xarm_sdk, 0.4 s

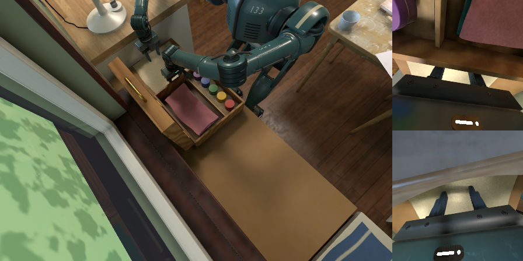R 412 -330 16, -1 0 -100, -100 -2 1, 51. L 415 -133 17, 0 -20 -98, 100 0 0, 49. Base. Camera 641 439 829, -15 -33 -93, -77 63 -10
right.set_servo_cartesian([412.2, -330.2, 15.8, 179.7, -0.2, -89.1])
right.set_gripper_position(390)
left.set_servo_cartesian([414.9, -132.7, 17.1, 179.9, 11.8, 89.8])
left.set_gripper_position(379)
base.move(0.0, 0.0, 0.0)

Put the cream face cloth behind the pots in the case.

right.set_servo_cartesian([412.1, -330.2, 12.8, 179.6, -0.3, -89.1])
right.set_gripper_position(336)
left.set_servo_cartesian([415.1, -132.8, 14.8, 179.9, 11.7, 89.8])
left.set_gripper_position(325)
base.move(0.0, 0.1, 0.0)
